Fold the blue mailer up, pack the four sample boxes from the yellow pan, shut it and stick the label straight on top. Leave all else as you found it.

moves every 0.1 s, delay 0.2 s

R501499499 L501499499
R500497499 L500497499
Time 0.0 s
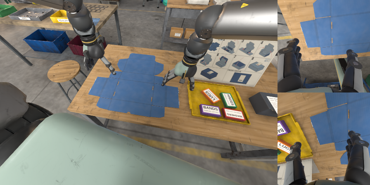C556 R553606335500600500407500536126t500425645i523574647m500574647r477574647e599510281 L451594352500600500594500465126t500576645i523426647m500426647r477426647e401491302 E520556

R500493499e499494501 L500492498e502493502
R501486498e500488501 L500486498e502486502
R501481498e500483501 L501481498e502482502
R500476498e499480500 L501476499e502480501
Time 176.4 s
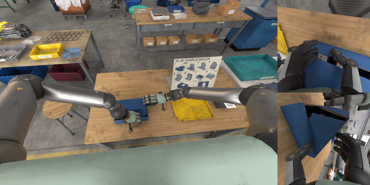C556 R516670342410543494457410493054t500464644i523538647m500536647r477536647e616583300 L495673310540592506410540482033t500527645i523476646m500476647r477477646e400572305 E494556

R493509496502498484500i500495500 L499506499498500499500
R492509496502498484500 L499506499r500498500
R492510496503498484500 L500506499r500498500
R492510496503497484500 L500506499499499500500r500498500
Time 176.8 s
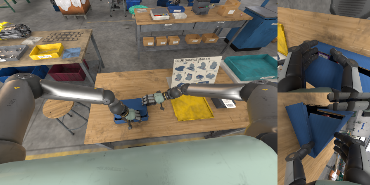C556 R513670342419559493442419490054t500465644i523535646m500536647r477536647e614577304 L495675311541591501411540480033t500527645i523476646m500476647r477477646e400573305 E494556

R492511497502497484500 L500505499r500497501
R492512497502498484500 L500505499499500499500
R493512496503498484500 L500504499r500497501
R495513496503497486500i500498500 L500502499
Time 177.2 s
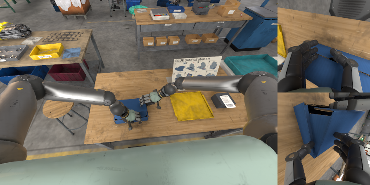C556 R511671342436576493425435486054t500465644i523535646m500536647r477536647e608573311 L495677310540591500411540479033t500527645i523476646m500476647r477477646e401575305 E494556

R497512497502497491500 Lr500497501
Ri500500501
Rt500481502
R502511498501500501500t500482502i500502501
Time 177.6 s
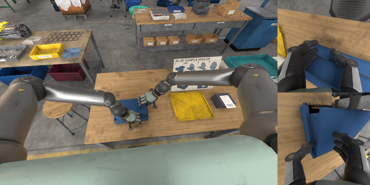C556 R510672341450586494415450483056t500463644i523533646m500536647r477536647e603570316 L495678309541591500411540479033t500527645i523476646m500476647r477476647e401575305 E494556

Ri500502501
Rt500482502i500502501
Rt500482502i500502501 L499500500
L496495494500503499500
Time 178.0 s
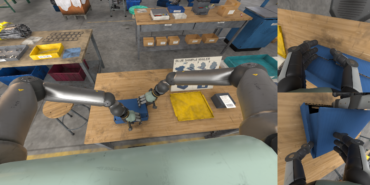C556 R510672341450587494415450483055t500463644i523534647m500536647r477536647e603570316 L495678309541591500411540479033t500527645i523476646m500476647r477476647e401575305 E494556

R501511498501499500500t500483501i500501500 L492489488500506498500r500498500
R499512497501499496500i500501500 L482483485500505499500r500500499
R498512496502500492500e484500509 L472480487500503499500r500501499
R497511496502499492500 L467482498r500502500
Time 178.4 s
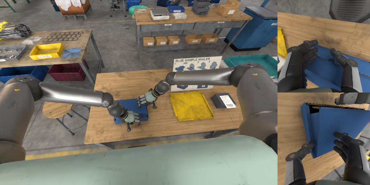C556 R509672341452587495414452483054t500465644i523536647m500536647r477536647e601570316 L492675306543590498411542484033t500527645i523476646m500476647r477474647e395572302 E494556

R498511496502498494500 L466485510
R500511496502497494500 L467487516r500501500e478480486
R501511496502497494500 L468489518499500501500
R502511497502497493500t500486502 L474495524501500506500
